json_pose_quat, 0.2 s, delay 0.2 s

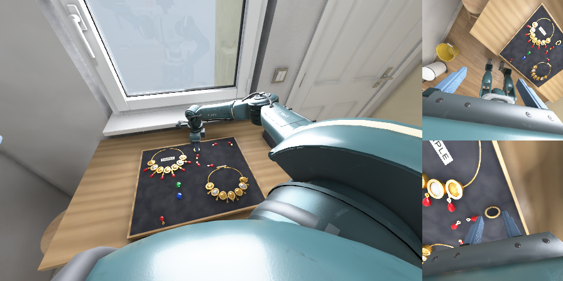R 548 -329 851, 0 -1 -100, 77 -63 1, 42. L 388 150 1276, 0 0 -100, 0 -100 0, 110. Base. Head -39 44. Camera 92 -52 1403, 56 -46 -69, -63 -77 0
{"right": {"position": [0.548, -0.329, 0.851], "rotation": [0.004, 0.904, 0.428, 0.001], "gripper": 0.042}, "left": {"position": [0.388, 0.150, 1.276], "rotation": [0.000, 1.000, 0.001, 0.001], "gripper": 0.110}, "base": [0.000, 0.000, 0.000], "head": [-0.687, 0.767]}

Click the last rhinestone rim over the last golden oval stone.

{"right": {"position": [0.553, -0.326, 0.833], "rotation": [0.004, 0.905, 0.424, 0.000]}, "left": {"position": [0.389, 0.150, 1.276]}, "head": [-0.685, 0.766]}
